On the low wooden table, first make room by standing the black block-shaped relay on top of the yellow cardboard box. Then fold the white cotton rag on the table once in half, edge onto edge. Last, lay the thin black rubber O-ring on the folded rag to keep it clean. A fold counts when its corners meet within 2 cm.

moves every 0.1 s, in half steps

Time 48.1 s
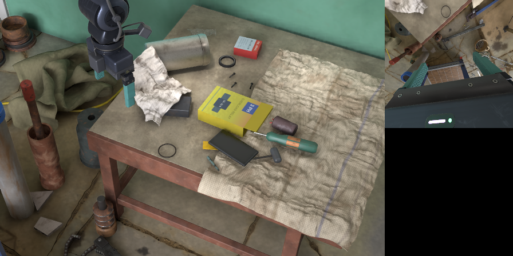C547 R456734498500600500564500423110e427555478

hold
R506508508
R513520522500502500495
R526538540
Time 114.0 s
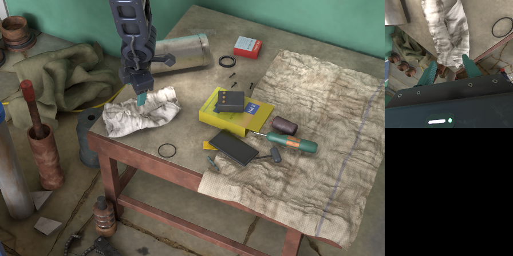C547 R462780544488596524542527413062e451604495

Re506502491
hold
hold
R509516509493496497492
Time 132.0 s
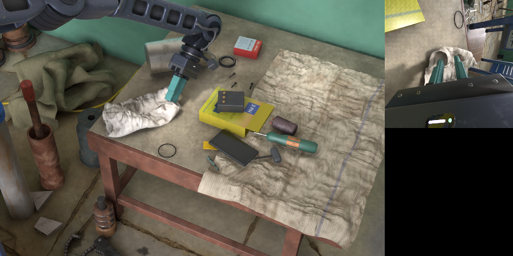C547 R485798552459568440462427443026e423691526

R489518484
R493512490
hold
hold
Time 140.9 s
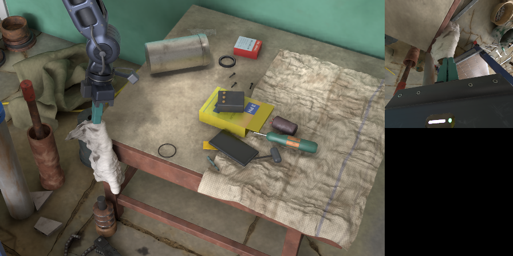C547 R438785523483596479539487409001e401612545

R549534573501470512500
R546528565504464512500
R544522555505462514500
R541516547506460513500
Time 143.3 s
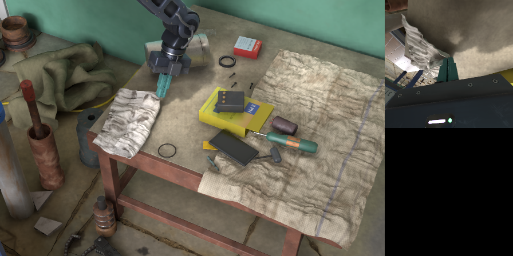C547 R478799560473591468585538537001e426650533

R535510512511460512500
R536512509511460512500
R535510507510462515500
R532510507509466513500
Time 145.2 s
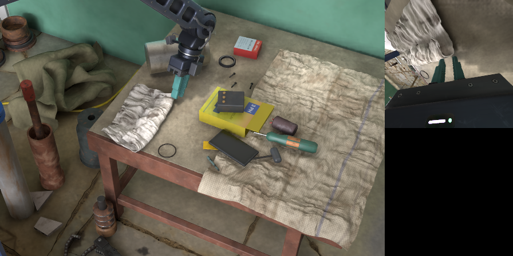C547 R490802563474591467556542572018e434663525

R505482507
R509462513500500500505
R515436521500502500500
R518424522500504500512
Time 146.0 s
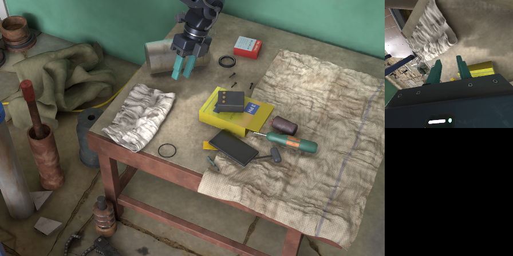C547 R492784563469591473569541560042e436646525

R487474460503542500500
R488474459502542499506
R488476459502542499500
R487480460502542499505
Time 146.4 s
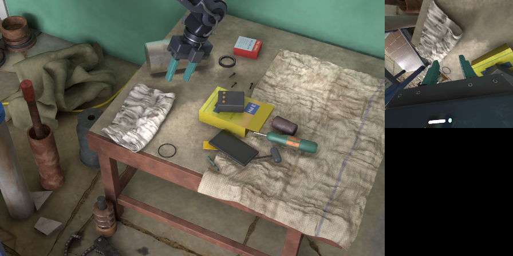C547 R490779556464592484583539540053e439634521

R487482458503542500500
R485484457501542502504
R480486458501542502500e512452475
R480488458500542503504
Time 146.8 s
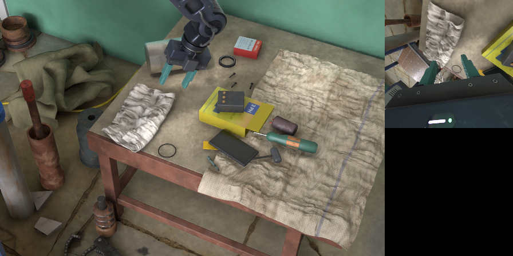C547 R487777548461592495590539516061e442624515

R477490457500542503500
R479490456500542503504
R477492457501540502500
R478492459501540502503
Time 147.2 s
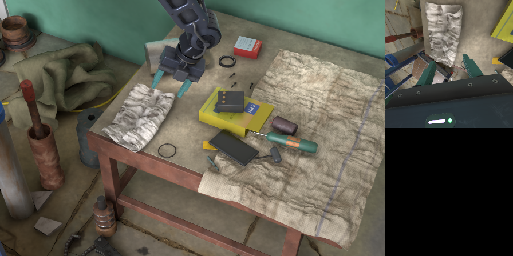C547 R482775540460591506591540492068e445616510

R480492461500538503500
R485492464500534503500
R487494470500528503500
R490494475501522502500
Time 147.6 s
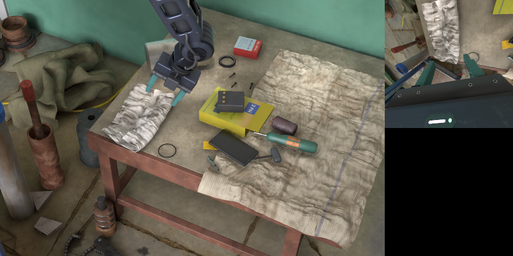C547 R479774534461591514587542473068e448611503

R492496486500514500500
hold
hold
hold
R494512512497502492494
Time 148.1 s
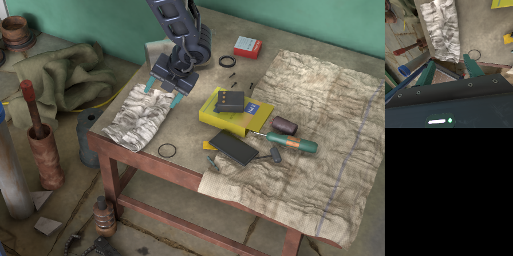C547 R479774532461591516586542469068e448609502

R483526524493504483481e469504543
R469542539489506474500e451506569
R463550545487508470468e437512584
R462554551486510466500
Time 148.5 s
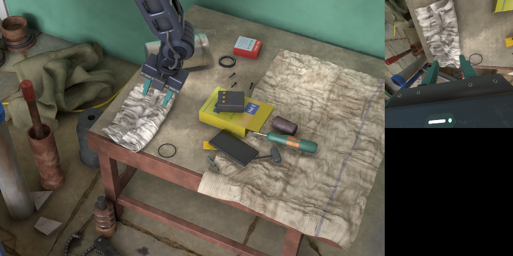C547 R474780538474596511589528464039e441610512

R464556550485510464489
R465560547487508468500
R470564541489506474497
R477564531493504483500
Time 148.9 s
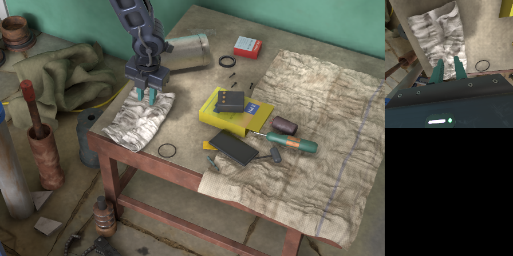C547 R468791547494600504590507458025e427617528

R484558523495502489500
R491548511
R491538509
R498522504
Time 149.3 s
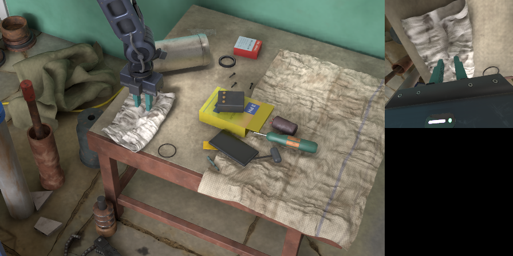C547 R466801550499600501590501457025e423625534

hold
hold
hold
hold
R499504498
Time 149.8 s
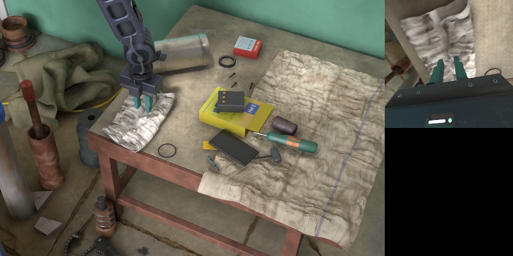C547 R466802550499600501590501457025e423627534

R498508497
R497512495
R498510497
R498512497
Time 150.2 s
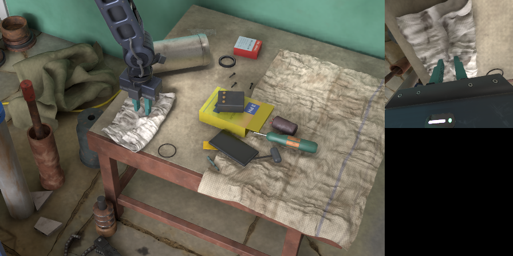C547 R465804550499600501590501457025e424628534

R499512498
R499512498
R500508500
R500508500
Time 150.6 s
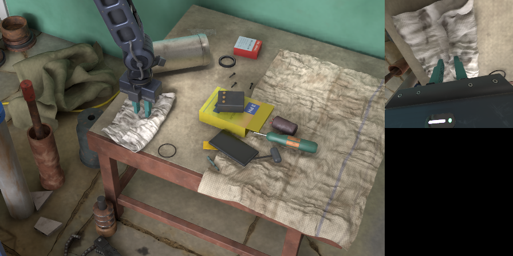C547 R465806549499600501590501457025e424630534

R500506500
R500506500
R500506500
R500506500
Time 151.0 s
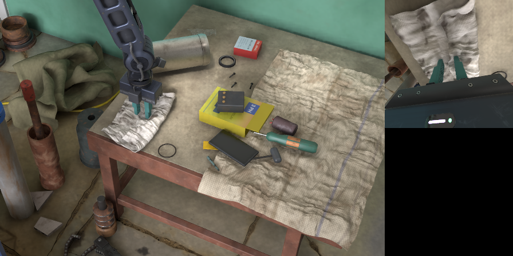C547 R465808549499600501590501457025e425631534

R500506500
R500506500500500500497
R500506500500500500509
R500506500
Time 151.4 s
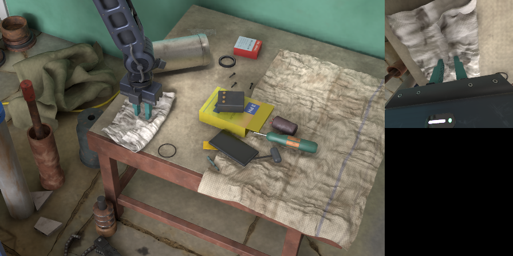C547 R465808549499600501590501457025e425632534

R500500500
hold
hold
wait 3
R498500501500500500490
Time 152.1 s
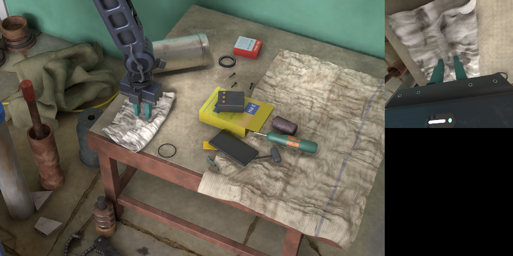C547 R465808549499600501590501457024e425632534

hold
hold
hold
hold
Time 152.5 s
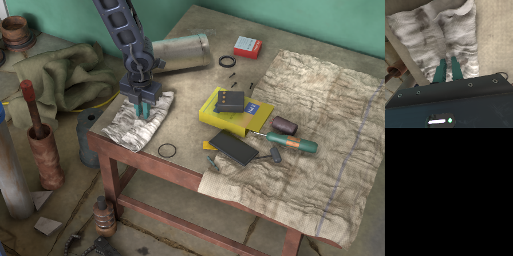C547 R465808550499600501590501457014e425632534

hold
R500500500500500500494
hold
R500500500500500500495
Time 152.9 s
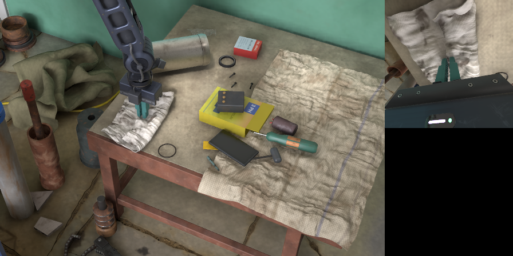C547 R465808550499600501590501457003e424632534

hold
R500504500
hold
hold
R500498500
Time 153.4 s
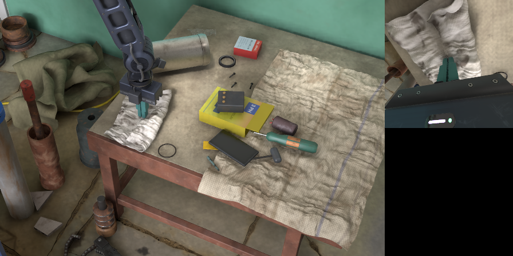C547 R465808550499600501590501457002e425632534

R500490500
R502480499
R505470497
R509464496
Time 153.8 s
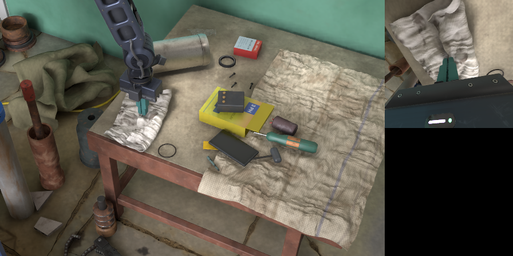C547 R466804549499600501590501457002e424629533

R511464495
R508474497
hold
hold
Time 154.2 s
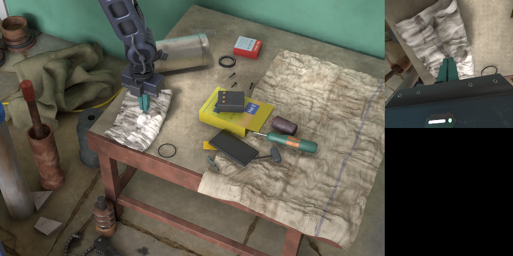C547 R467800549499600501590501457002e424624532

hold
R515488494
R532476487499502498500
R546458482498500497500
R542448487495500493500
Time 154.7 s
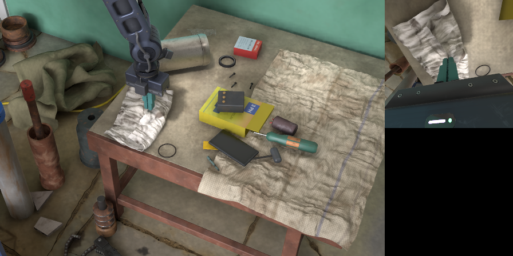C547 R471796547500600501590500456002e425622531

R516444498492498486500
R482450513489496478500
R456466524485496469500
R445486529483496465500
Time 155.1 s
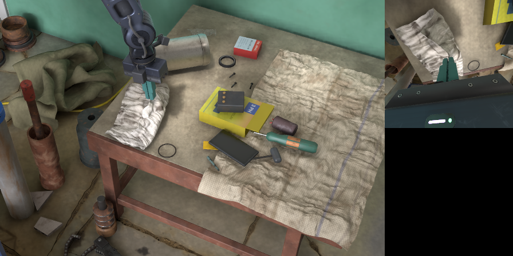C547 R471787548512599495590487458002e412616540

R441506531482498464500
R443518530482498464500
R445532529485498464500
R446540528487496468500
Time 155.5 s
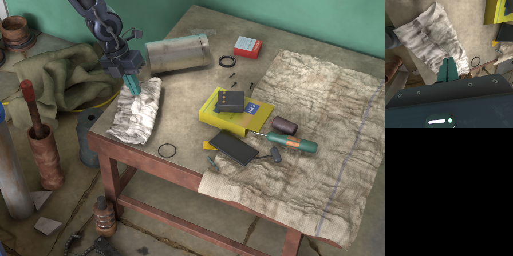C547 R460790554533593485585463462002e375628558

R450548526488496469500
R454550525489498474500
R462550522492498479500
R473546517494500485500
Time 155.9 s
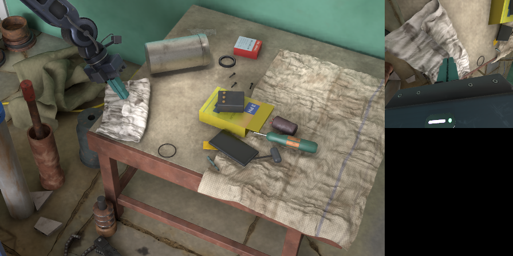C547 R452799558549585479578447467002e343653564

R481540511496500491500
R486532508498500494500
R492518503
hold
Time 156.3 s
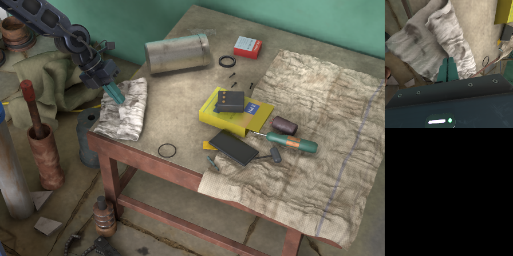C547 R449805560553582478575443468002e334664562

hold
hold
hold
hold
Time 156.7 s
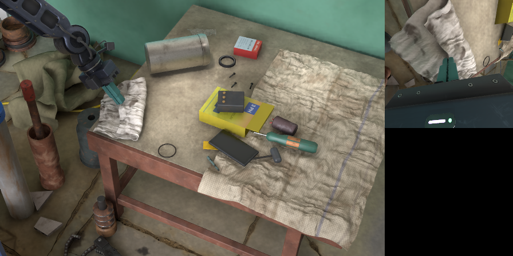C547 R449805560553582478575443468002e334664562

hold
hold
hold
hold
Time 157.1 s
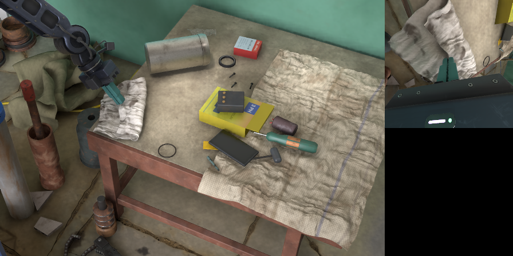C547 R449805560553582478575443468002e334664562

hold
hold
R509484496500502500500
R519468492
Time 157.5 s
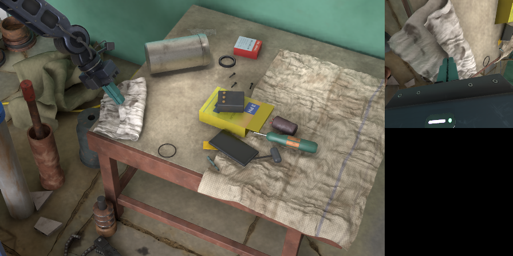C547 R449805560553582478575443467002e334664563

R531454485500506503500
R536452482501506504500
R544456476501508504500
R550460474502508503500
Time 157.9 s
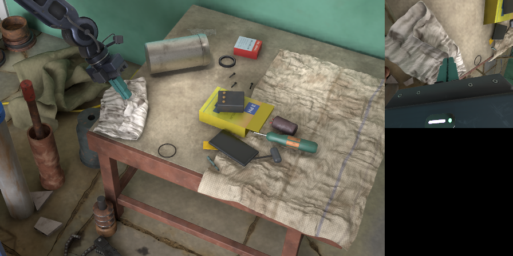C547 R456796557550583477575445464002e342654564

R552468473502510503500
R549474473502508503500
R541482478501506502500
R530486484501504502500
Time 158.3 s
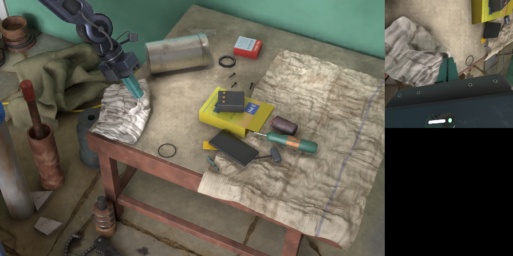C547 R465791552547585475575447460002e354648563

R516492491
R507496495500502500500
hold
hold
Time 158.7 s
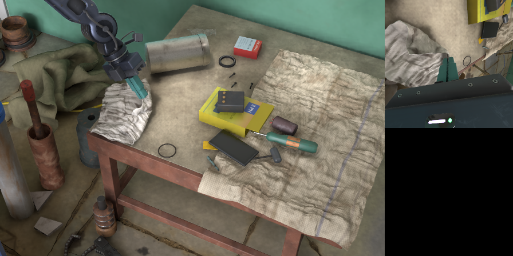C547 R467790551547585475574447459002e356647563

hold
hold
hold
hold
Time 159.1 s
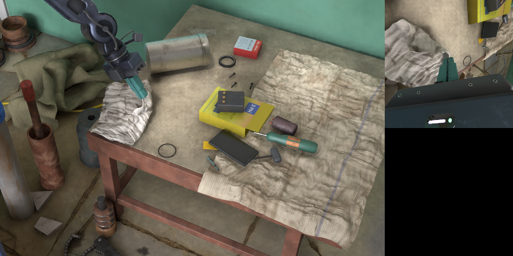C547 R467790551547585475574447459002e356647563

hold
R505502504504496509500
R511504509508492519500
R518504512512488528500
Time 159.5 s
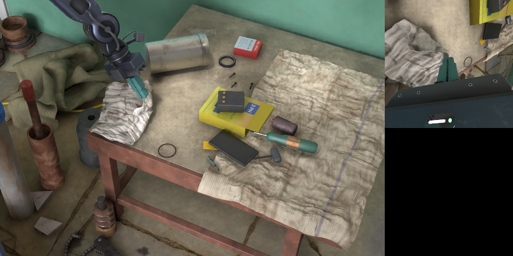C547 R467791551543587477577451459002e363642562

R516504516513486532500
R519504516514486534500
R520504518515486536500
R521506517515486536500
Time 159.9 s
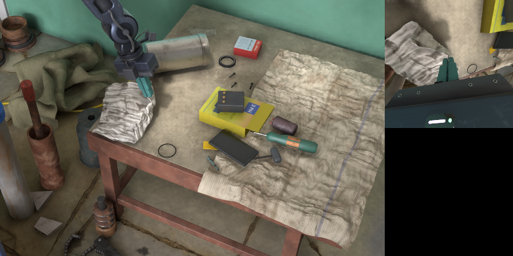C547 R471792554526596488589472464002e393627552

R522508514514484537500
R524514513514484537500
R524518510512484538500e623512421
R525522507512486538500e609528426
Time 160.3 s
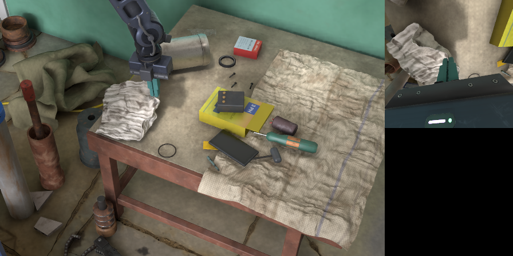C547 R475794556504600498596496471002e419624537

R525524507512484538500
R527528503509484538500
R528530505509486538500
R527536503507488534500
